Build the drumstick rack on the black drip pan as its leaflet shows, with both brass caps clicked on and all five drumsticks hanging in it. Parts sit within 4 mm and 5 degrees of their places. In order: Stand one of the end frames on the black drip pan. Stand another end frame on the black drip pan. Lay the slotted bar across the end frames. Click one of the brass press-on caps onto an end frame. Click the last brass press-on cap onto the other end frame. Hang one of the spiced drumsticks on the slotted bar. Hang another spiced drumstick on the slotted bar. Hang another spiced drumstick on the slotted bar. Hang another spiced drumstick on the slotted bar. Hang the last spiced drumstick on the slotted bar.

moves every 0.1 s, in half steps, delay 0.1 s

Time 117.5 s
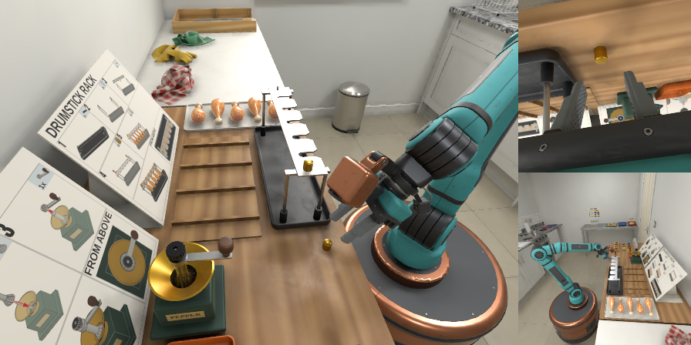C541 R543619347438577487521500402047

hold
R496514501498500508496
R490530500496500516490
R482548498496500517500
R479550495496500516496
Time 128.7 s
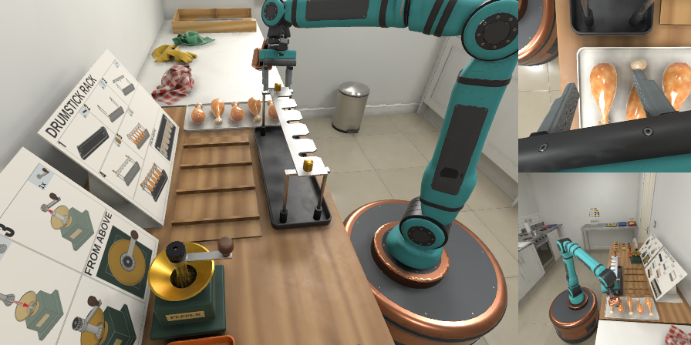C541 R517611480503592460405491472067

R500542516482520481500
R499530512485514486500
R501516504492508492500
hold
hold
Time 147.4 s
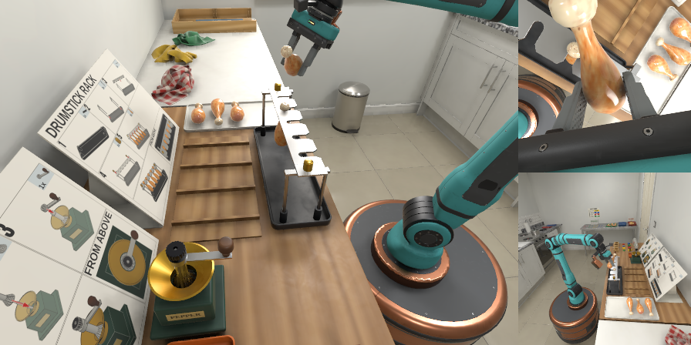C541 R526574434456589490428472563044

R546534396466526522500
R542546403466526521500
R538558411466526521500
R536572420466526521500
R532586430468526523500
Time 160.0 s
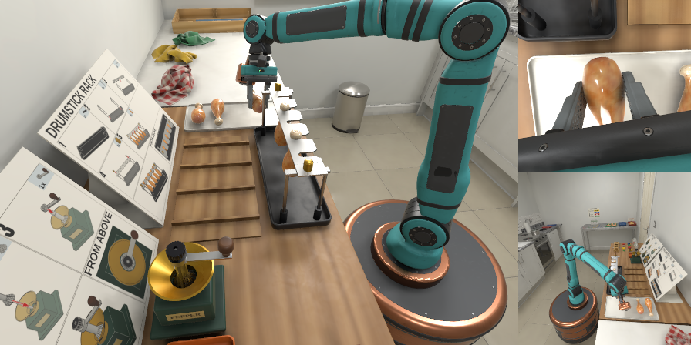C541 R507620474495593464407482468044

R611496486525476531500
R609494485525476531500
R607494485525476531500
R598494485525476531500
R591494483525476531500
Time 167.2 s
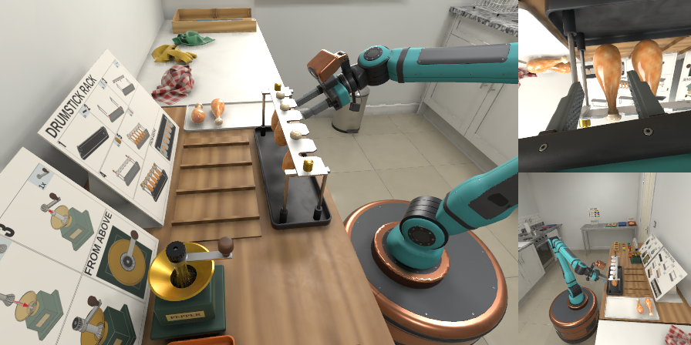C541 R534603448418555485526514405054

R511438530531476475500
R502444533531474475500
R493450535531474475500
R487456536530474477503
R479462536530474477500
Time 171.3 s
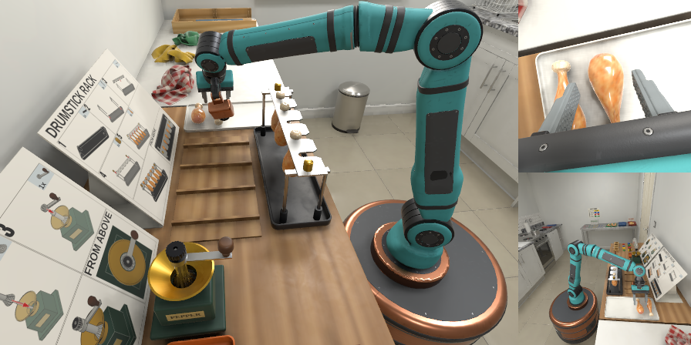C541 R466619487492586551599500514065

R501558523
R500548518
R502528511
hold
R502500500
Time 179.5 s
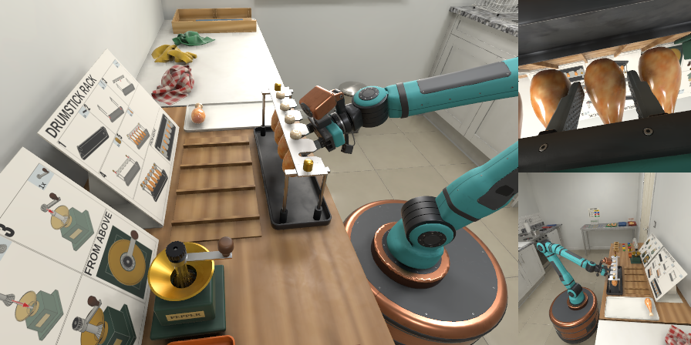C541 R526615411412541476527500404054

R560492517
R538496511
R519498507
hold
hold
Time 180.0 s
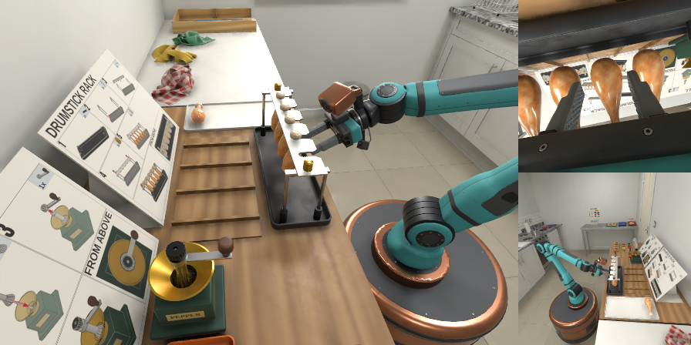C541 R534614413412541476527500404054

hold
R505476512502492499500
R509450523507482496500
R512422536512470493500
R510410544513464491500
R501408554513460489500
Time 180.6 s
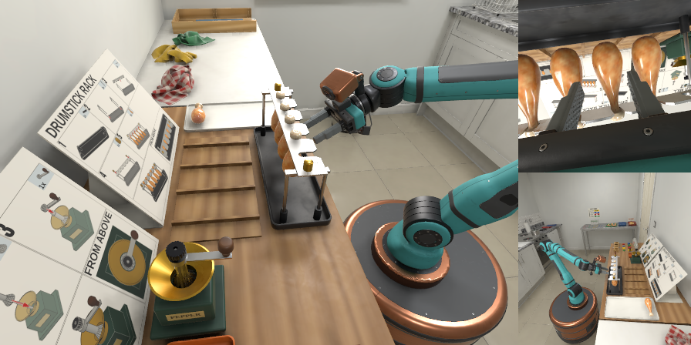C541 R536605417416544468538504407054

R490414559515458489500
R474426566515458489500
R460436571515458489503
R443450574513458489500
R427462579513458489500
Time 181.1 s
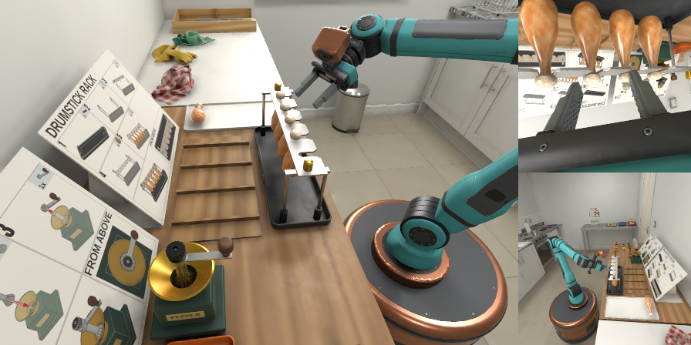C541 R532588430433555450564510424057

R414478580513460491503
R408488580513462491505
R405498578512464493500
R401504575512466493500
R400512572512466493500
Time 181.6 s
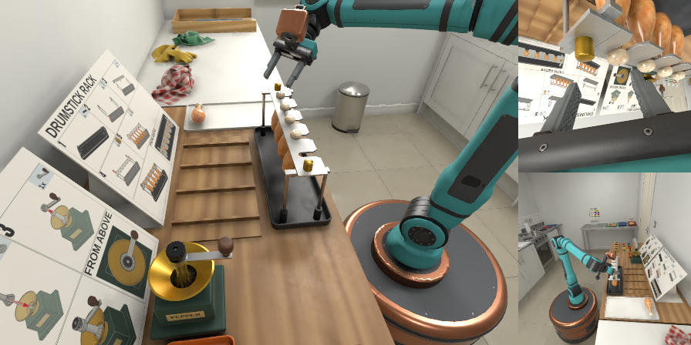C541 R512584447454565440584511447062

R399518568512468493503
R400524564510468492500
R401532560510468492500
R400540556510468492500
R399550549512468493500
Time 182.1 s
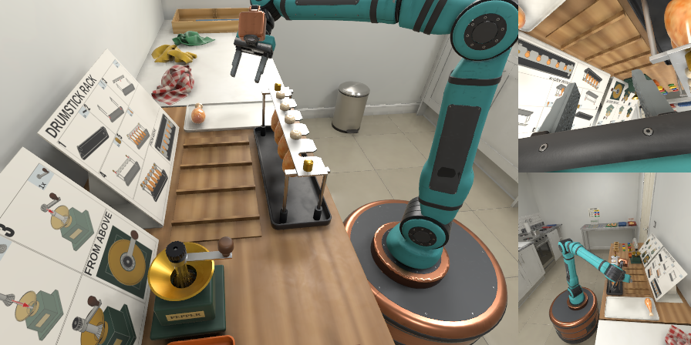C541 R489590462474573436595509471065

R401558544512468493500
R404566538512468493500
R407574533510470492500
R408578529510472494500
R411576526510472494500
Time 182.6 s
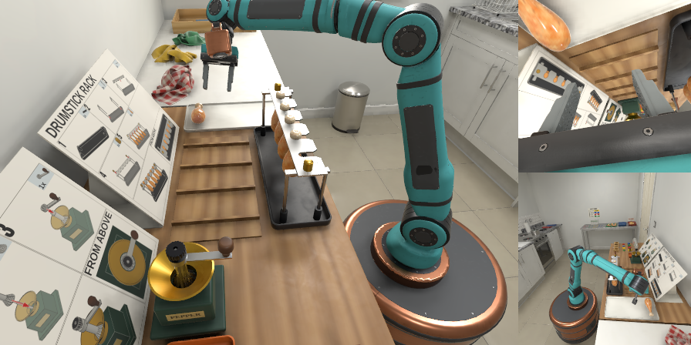C541 R465606472495579439600504497065

R416572523510472494500
R433560521509478496500
R451544515507484498500
R473522508504492499500
hold
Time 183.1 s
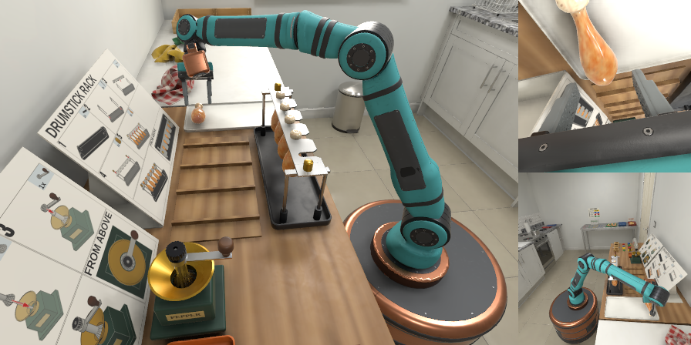C541 R451619476507583444599500513065

hold
R504496499500500500500
hold
R503502497
R503522488
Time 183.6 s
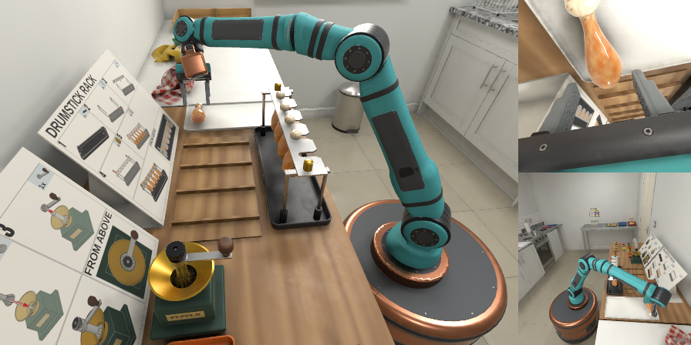C541 R451619476508583445599500514065

R505544481500498500495
R506554477
R505548479
R506528485
hold
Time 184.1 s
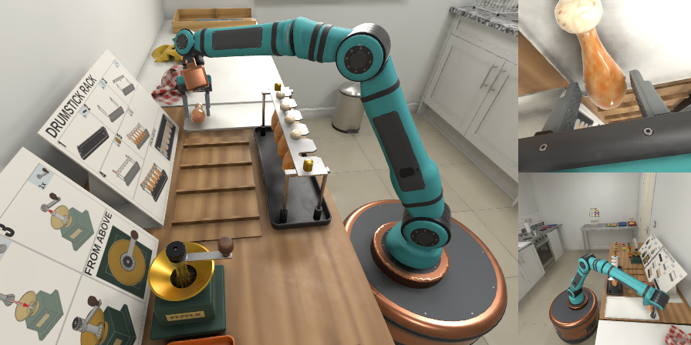C541 R451629472508583444599500515060

R502500499
R502498500500500500492
hold
R502496499500500500492
R502496499500500500492
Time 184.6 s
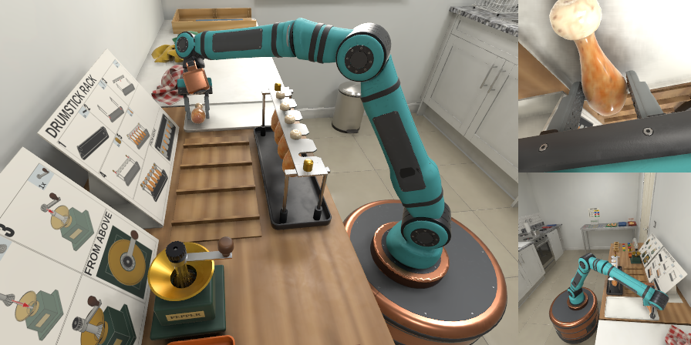C541 R451630472508583444599500515048

R502496499500500500492
hold
R502496499501500502492
hold
R502496499500500500492
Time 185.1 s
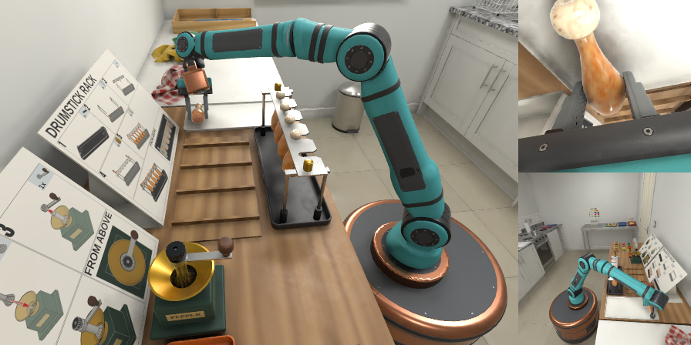C541 R451630472508583445599500514044

hold
hold
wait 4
R505494497
hold
hold
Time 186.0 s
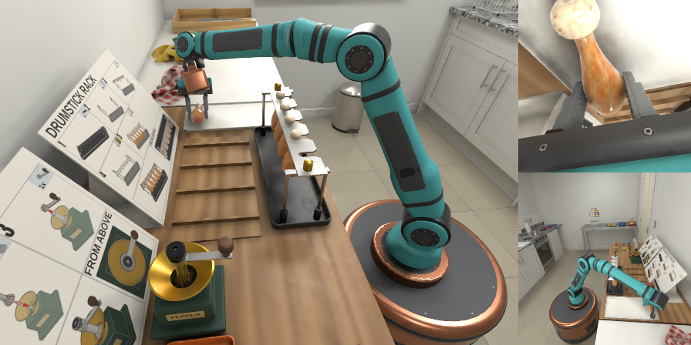C541 R452630472508583444599500515044

hold
hold
R502468499501500502500
R509436496501498502500
R530404489506494508500
R552394482511488515500
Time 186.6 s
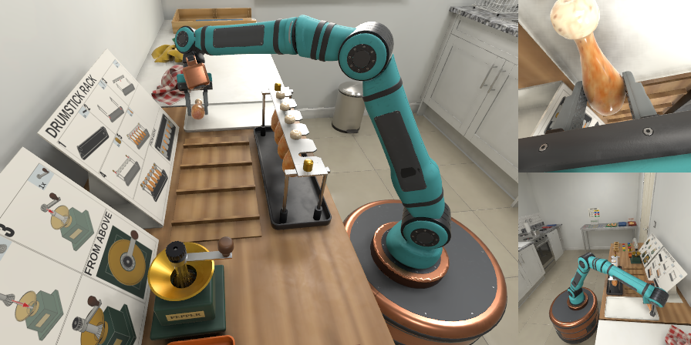C541 R453622471508583445599501516044

R572394474516482520500
R583396471519480523500
R586400468519478523500
R589402466519478525500
R589406464519478525500
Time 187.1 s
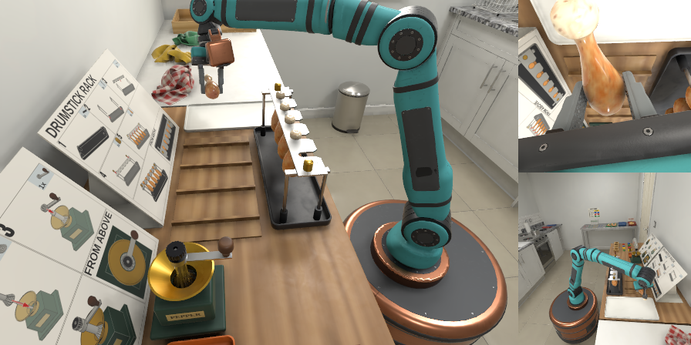C541 R470600465500590457594515531044

R590410460520478526500
R593416455520478526500
R595424447520476526500
R597432439522476528500
R597442431522476528500
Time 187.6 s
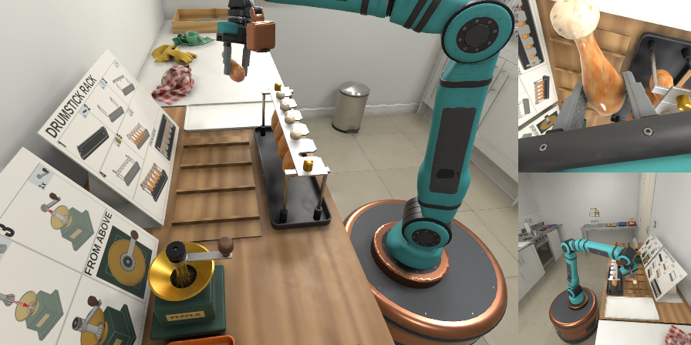C541 R490583455487595470582527550044

R599450425522478528500
R600460421520476526500
R599468417520476526500
R598476413520476526500
R596482410520478526500
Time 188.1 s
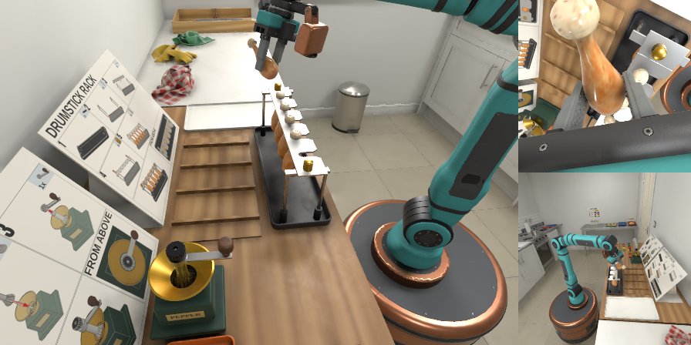C541 R511575438472594482565533568044

R595488408519478525500
R593492407519478525500
R591498405520476528500
R587504404522474528500
R583514405521474530500
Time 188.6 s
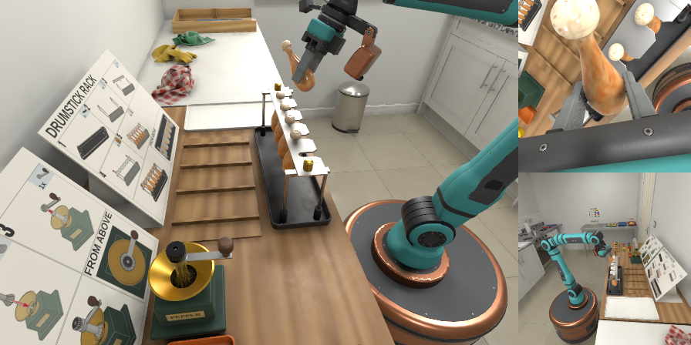C541 R529574420457590490548532582044

R574524409521474530500
R563534410521474530500
R552546416521472530500
R538560421521472530500
R522576427521472530500
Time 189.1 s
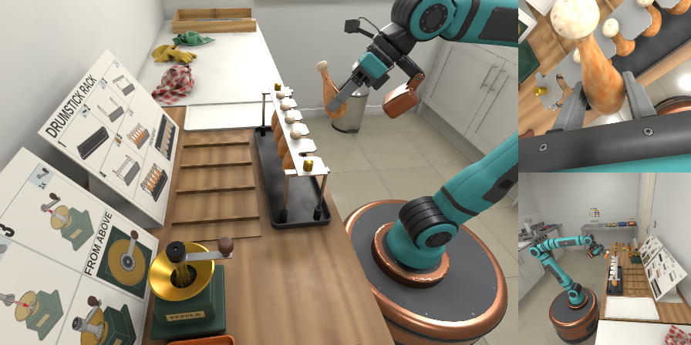C541 R544582399437578494521524595044

R510586433521472530500
R499598436521472530500
R492604438521472530500
R488606439522474528500
R485600445522476526500
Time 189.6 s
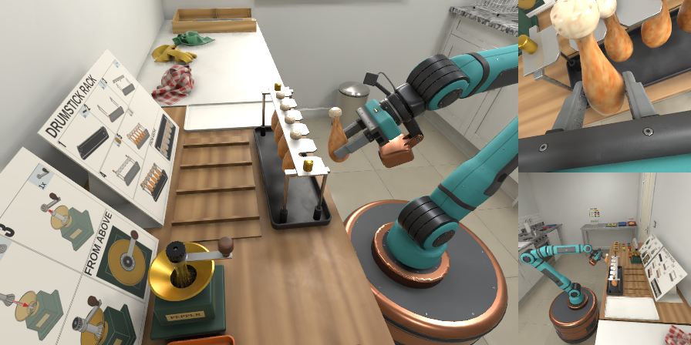C541 R545601386423564492499511599044

R476574457516482520500
R466546471509488513500
R471520485
hold
hold
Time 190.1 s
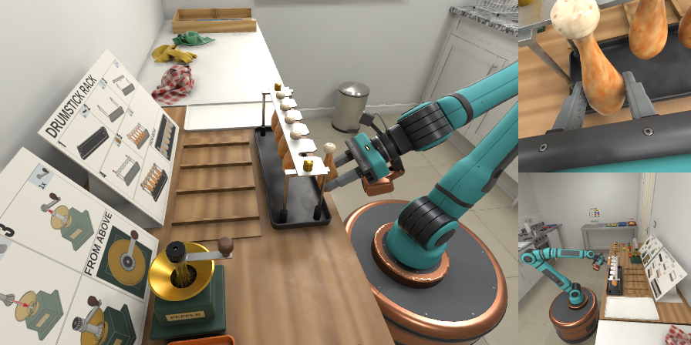C541 R539614378417555489488501599044

hold
hold
hold
R498498501
R498500501
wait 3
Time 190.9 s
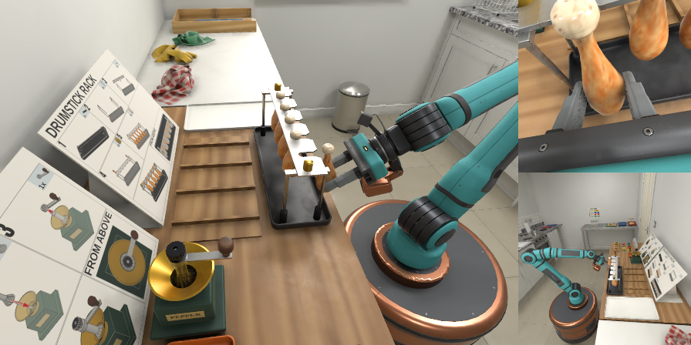C541 R539614379417555489488501599044

R482496498502498500500
R464496497
R448496493
R448496493502500500500
R454496495
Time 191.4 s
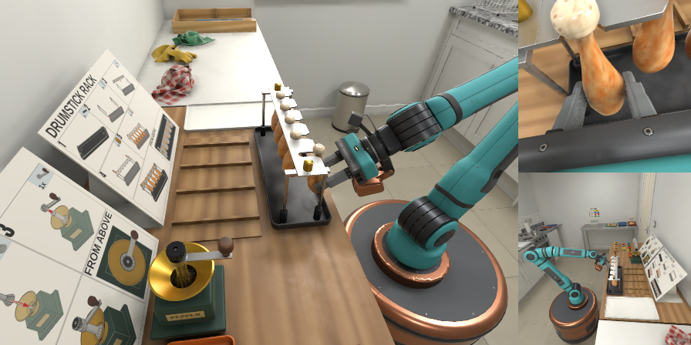C541 R532614378417555489487500599044

R462498497
R470500497
R480504497
R490504500
hold
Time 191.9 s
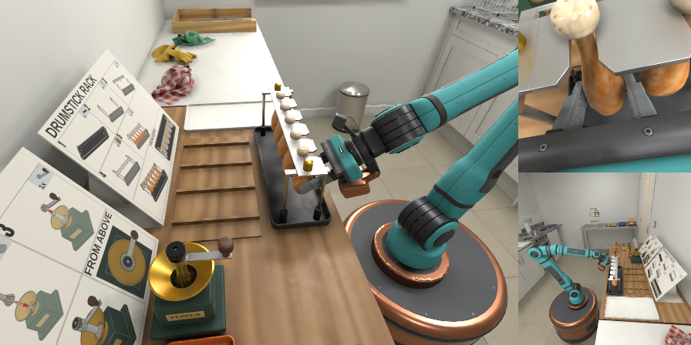C541 R525614377417555490487499599044

hold
hold
R500500500500500500510
hold
hold
R502498500
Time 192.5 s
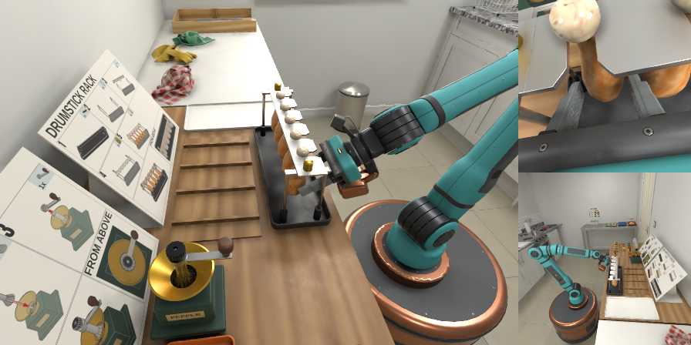C541 R525615377417555490487499599054

R516496502
R540494506
R570490509
R596484511
R608474512
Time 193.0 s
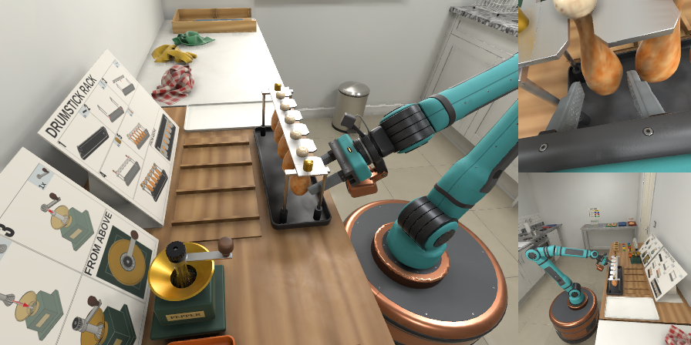C541 R534614378417555490487499599054

R612462513
R606450514500498498505
R600444512
R588448511500500498526
R570458507500500500500
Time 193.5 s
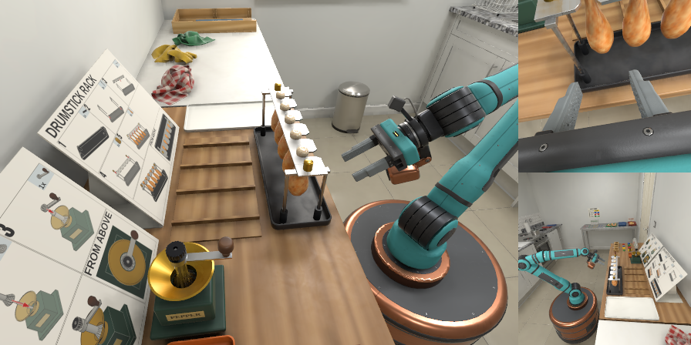C541 R558604381417555489487499599080

R552468505500500500521
R541474502
R534476502500500500509
R526480502
R518486500
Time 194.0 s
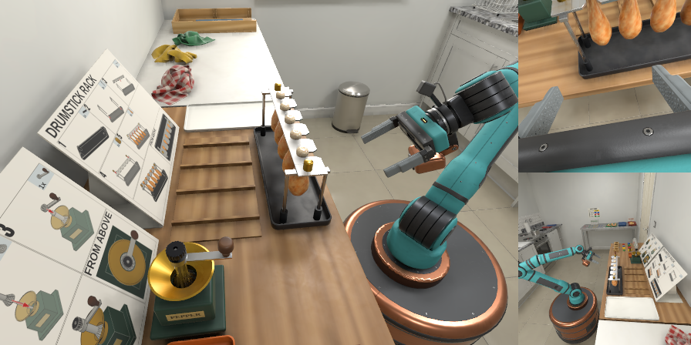C541 R567598383417555490487499599110

hold
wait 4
R499500498
hold
R499500496
hold
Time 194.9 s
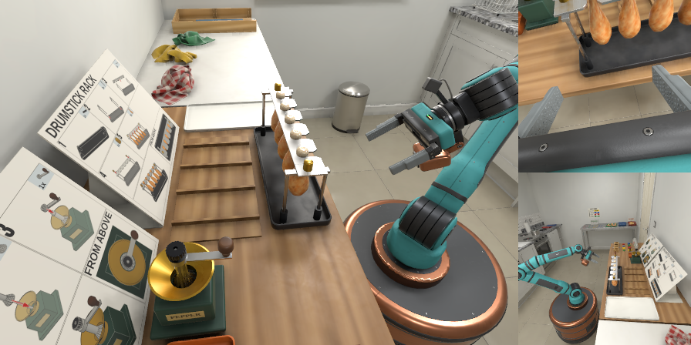C541 R568597383417555490487499599110

hold
hold
hold
hold
hold
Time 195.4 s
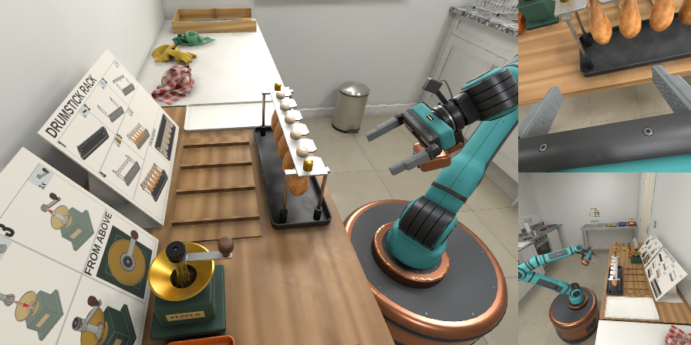C541 R568597382417555490487499599110

hold
hold
hold
hold
hold
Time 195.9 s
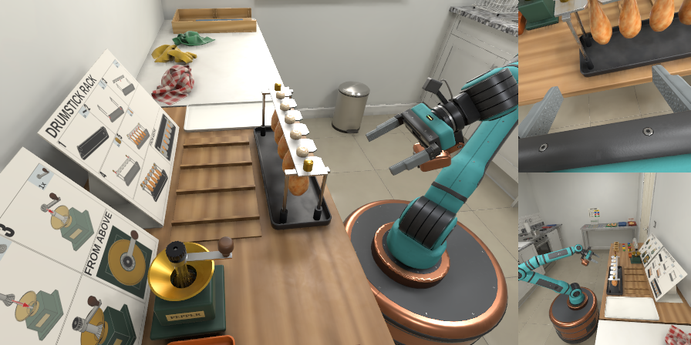C541 R568597382417555490487499599110

done
